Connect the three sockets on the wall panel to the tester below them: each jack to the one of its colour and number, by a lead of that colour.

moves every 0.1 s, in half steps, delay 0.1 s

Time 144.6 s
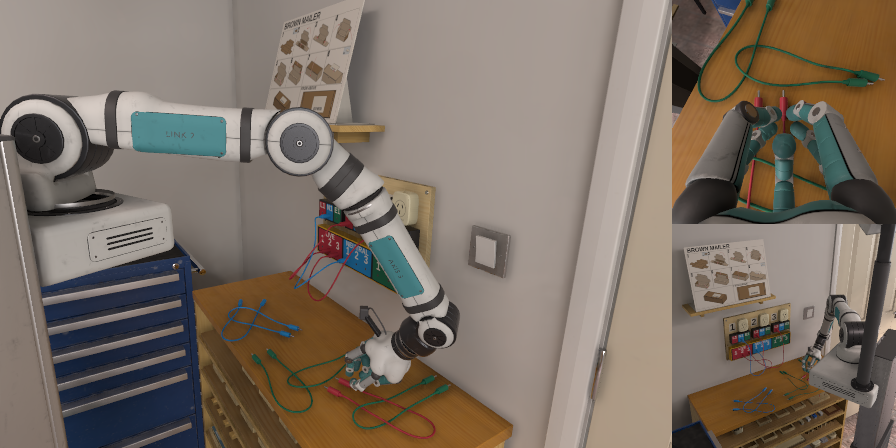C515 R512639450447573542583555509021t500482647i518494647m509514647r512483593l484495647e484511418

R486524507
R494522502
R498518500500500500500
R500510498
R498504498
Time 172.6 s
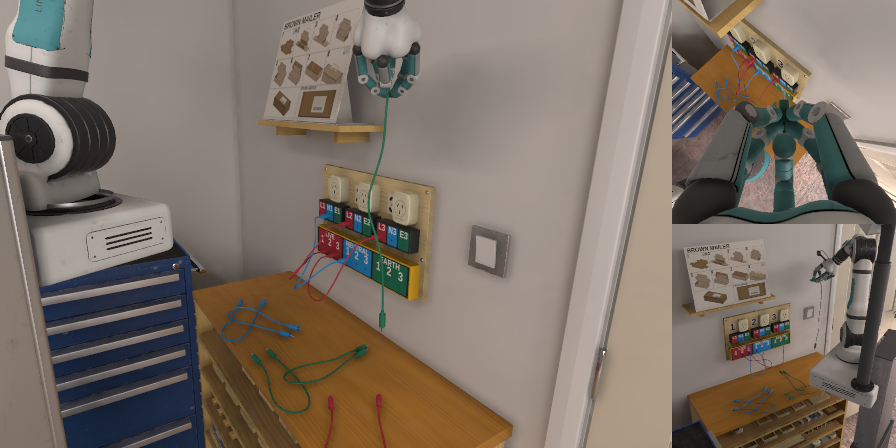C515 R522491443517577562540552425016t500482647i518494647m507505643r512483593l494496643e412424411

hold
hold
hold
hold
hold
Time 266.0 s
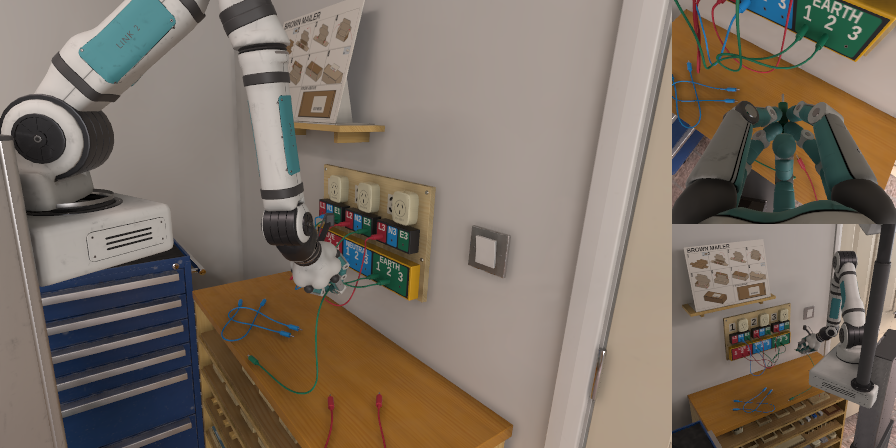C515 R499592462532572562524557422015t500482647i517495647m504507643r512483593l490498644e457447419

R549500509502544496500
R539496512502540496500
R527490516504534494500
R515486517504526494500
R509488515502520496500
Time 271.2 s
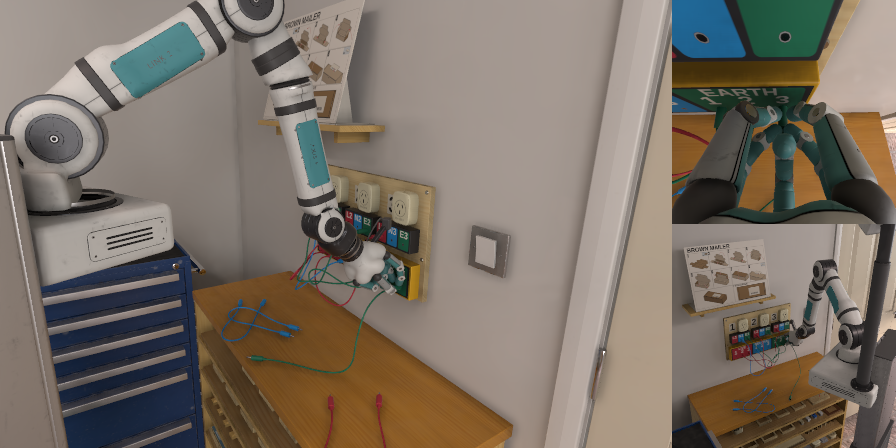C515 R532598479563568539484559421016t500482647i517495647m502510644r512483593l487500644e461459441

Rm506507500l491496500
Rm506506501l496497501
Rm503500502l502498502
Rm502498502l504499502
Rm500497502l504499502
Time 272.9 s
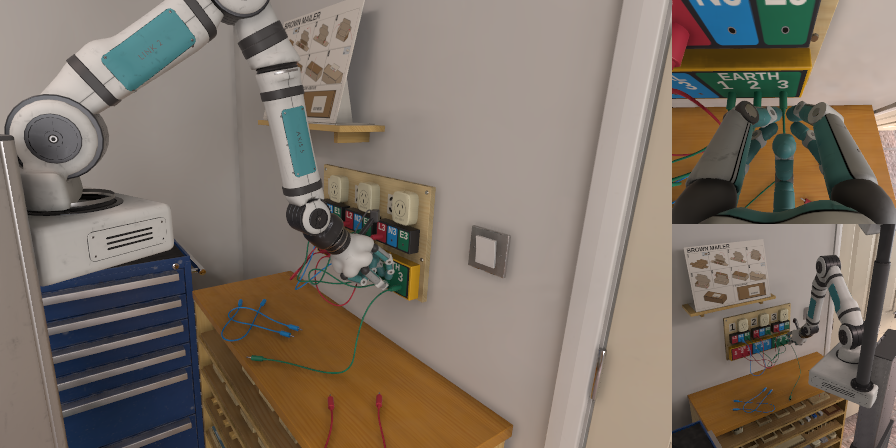C515 R524591474563568539484559421021t500482647i517495647m510513647r512483593l485495647e456452437

R462490476500496500500
R459496481500490500500
R451506483498478502500
R443518486498464502500
R445528493500456502500
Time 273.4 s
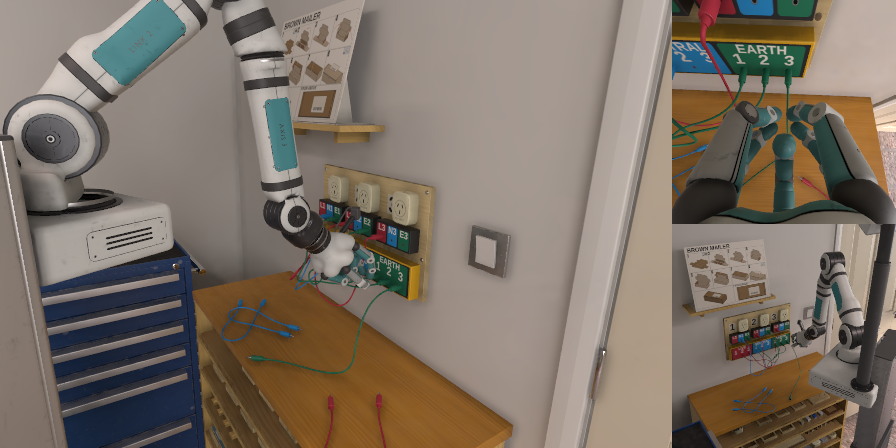C515 R513590468559568543491559420021t500482647i517495647m510513647r512483593l485495647e454448433

R452534499502454504500
R456534503504452504500
R456534503506452504500
R456534503508450503500
R456534503508448501500
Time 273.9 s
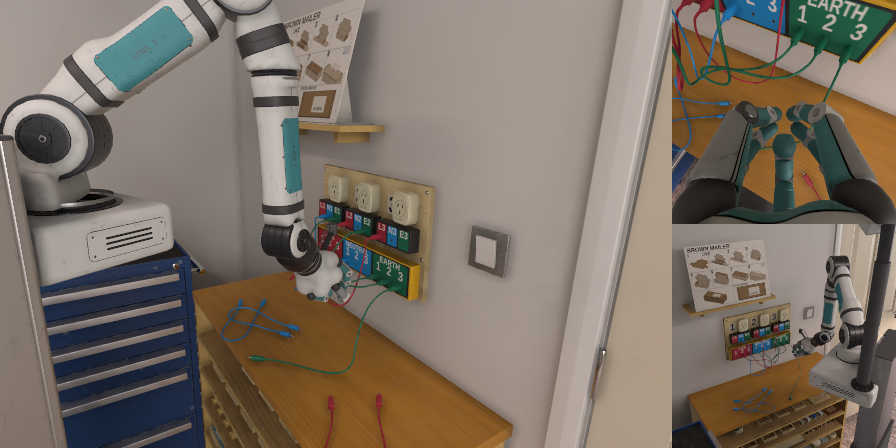C515 R497600469530568567528561426021t500482647i517495647m510513647r512483593l485495647e465458423

R456534503508446499500
R458534505506444500500
R458534507506440498500
R460532506504438498500
R462530506502438496500
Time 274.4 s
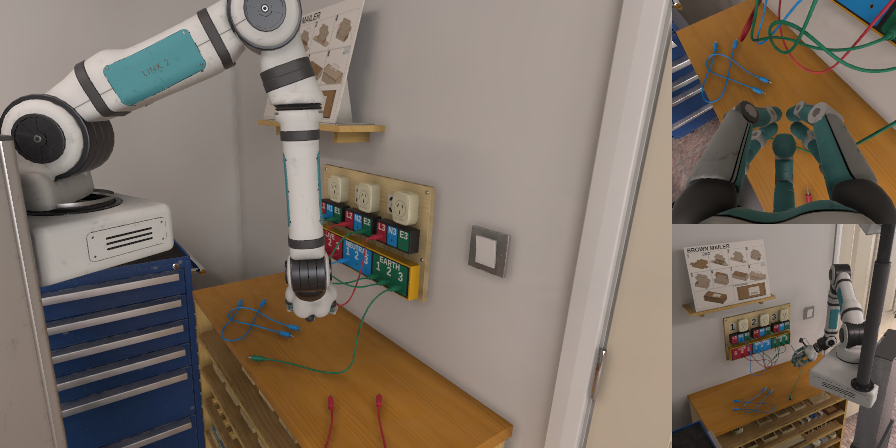C515 R486608470495563577558565451021t500482647i517495647m510513647r512483593l485495647e473468420

R464528506502438494500
R464526508502438494500
R466524508500440494500
R468524508496440494500
R468524508496438492500
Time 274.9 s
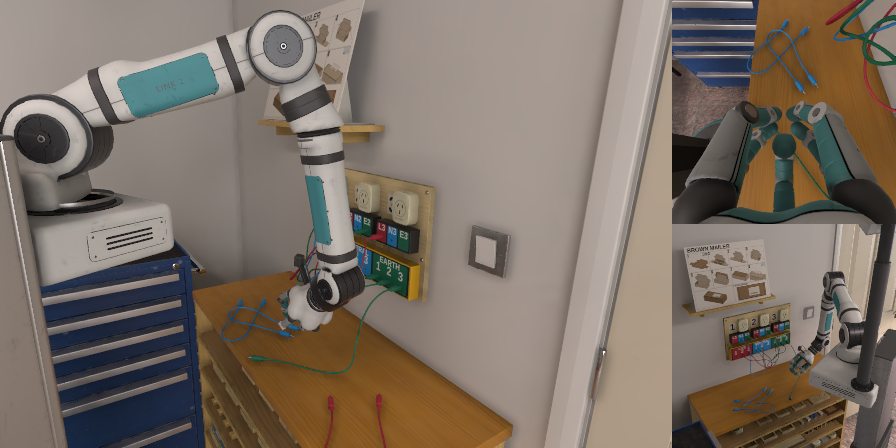C515 R476617472456564563579561493021t500482647i517495647m510513647r512483593l485495647e476478427

R470528508496438492500
R470536508494442494500
R474544508494452494500
R480548505494462496500
R488546503496476496500
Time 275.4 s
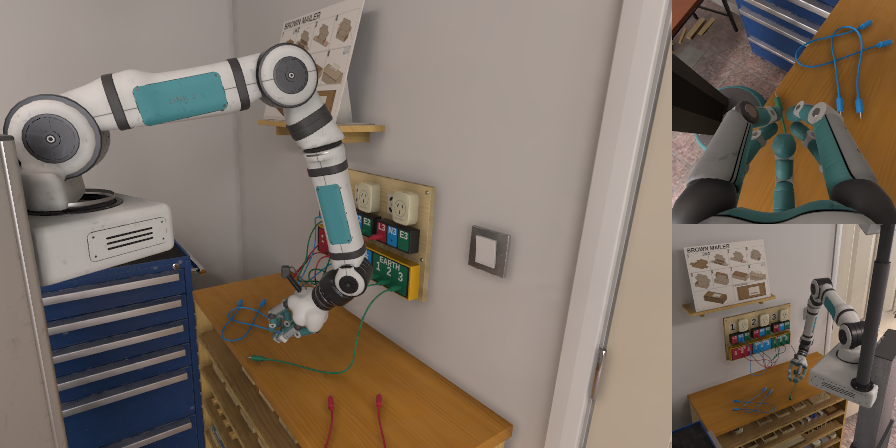C515 R468626473434569529575557533021t500482647i517495647m510513647r512483593l485495647e475488442

R494540500500490498500
R498526498
R498514498
hold
hold
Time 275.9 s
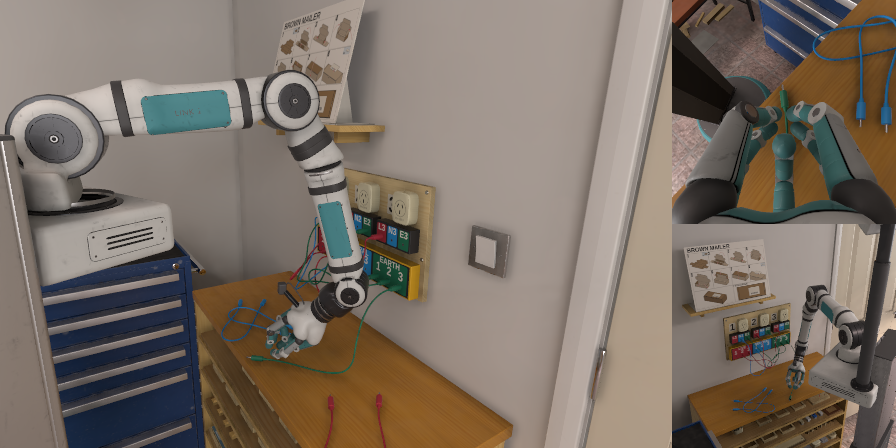C515 R466636473432570520571557540021t500482647i517495647m510513647r512483593l485495647e476496446

hold
R488502503
R478508507498498500500
R467514512498496498500
R463520512500496498500
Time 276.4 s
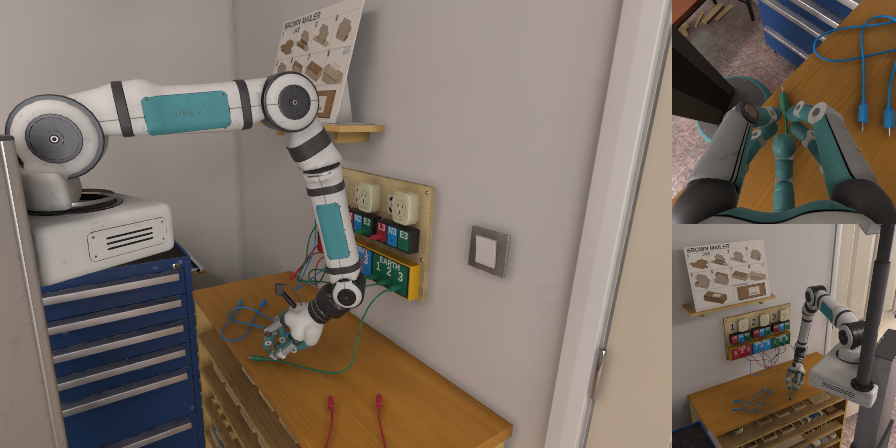C515 R464637474432571520571557540021t500482647i517495647m510513647r512483593l485495647e475497448

R472524508
R486526503
R498524500500500500500
R500518498
R500508498
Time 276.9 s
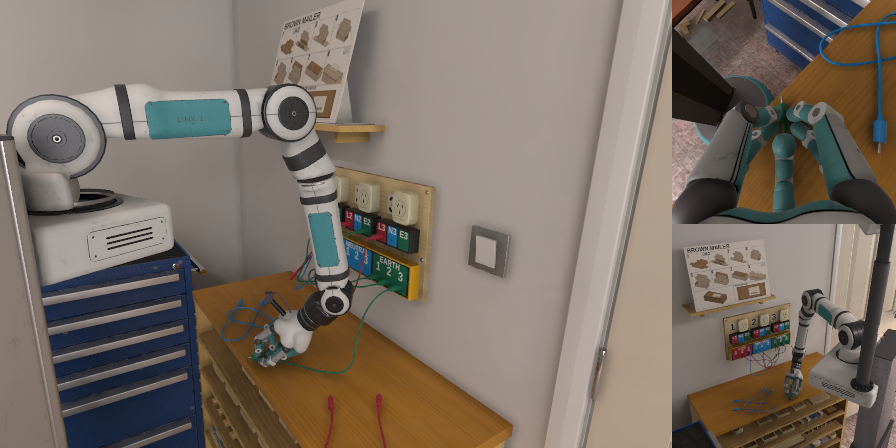C515 R458644476432571518571557542021t500482647i517495647m510513647r512483593l485495647e474502451

R498504498m499502501l498502500
Rm497504502l496504501
Rm496506502l494506501
Rm490496499l507509499
Rm485488489l516510490
Rm487489489l514508490
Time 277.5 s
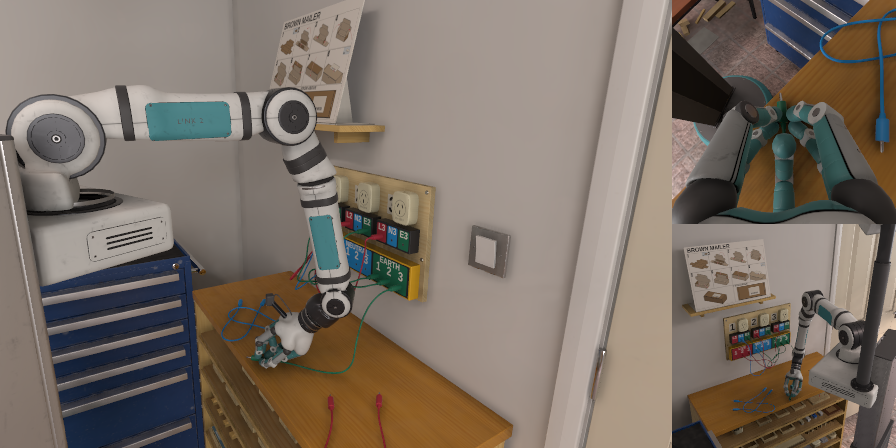C515 R459645476432571518571557542017t500482647i517495647m507508646r512483593l489496646e474503451

Rm491494493l506505494
Rm491496494
Rm492496495l505506496
hold
Rm493496495l505505496
hold
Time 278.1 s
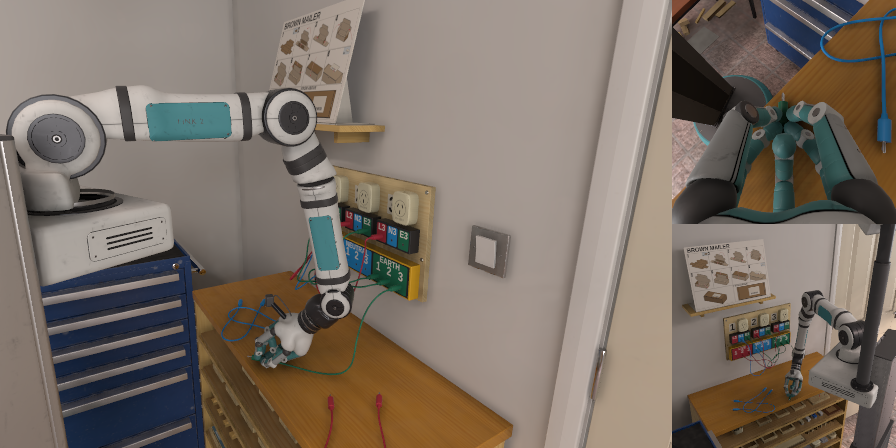C515 R459645476432571518571557542015t500482647i517495647m505507644r512483593l491497644e474503451

hold
R498496498
R498494498
R498492500
R498488500
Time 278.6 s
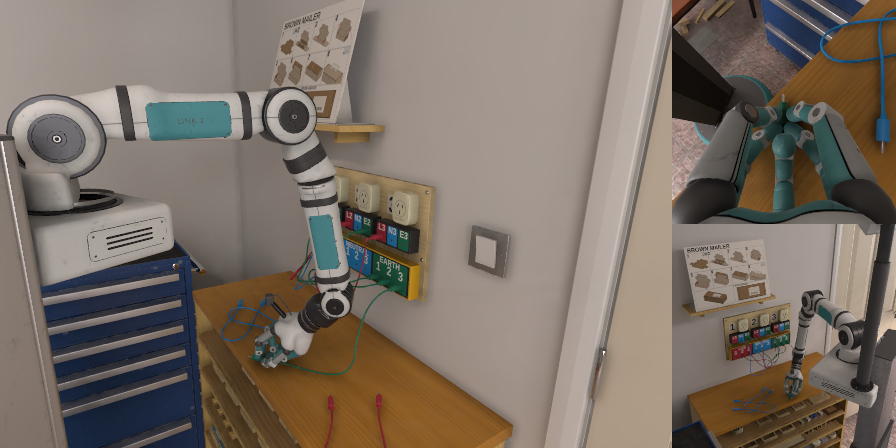C515 R459644476432571518571557542015t500482647i517495647m504507643r512483593l490497644e474503451

R498482498
R500476498
R500472498
R498474498
R500482500
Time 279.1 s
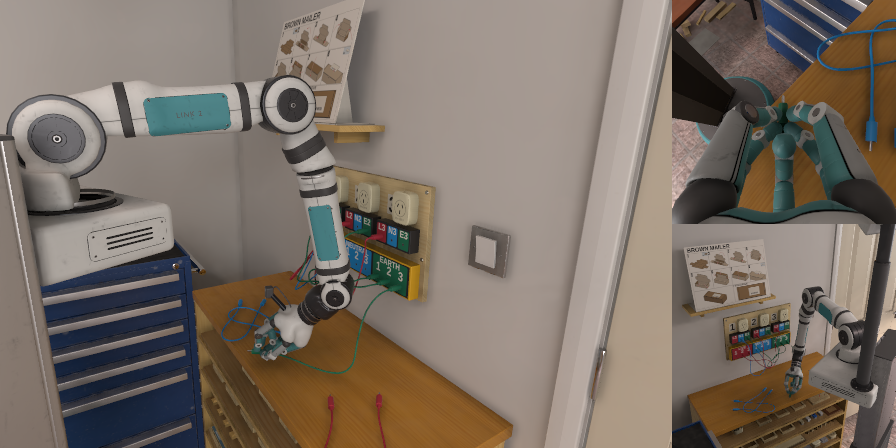C515 R459639476432571518571557542015t500482647i517495647m504508643r512483593l490498644e474498451

R498494498
hold
hold
R500490500
R500480498
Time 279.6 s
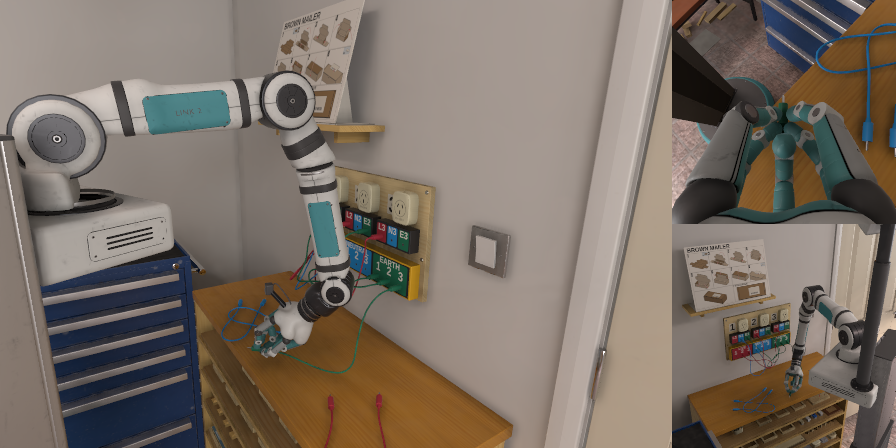C515 R459638476432571518571557542015t500482647i517495647m504508643r512483593l490498644e474496451

R502468498500506500500
R506458496500514500500
R514450493502528502500
R522448493502540502500
R529450490502552502500
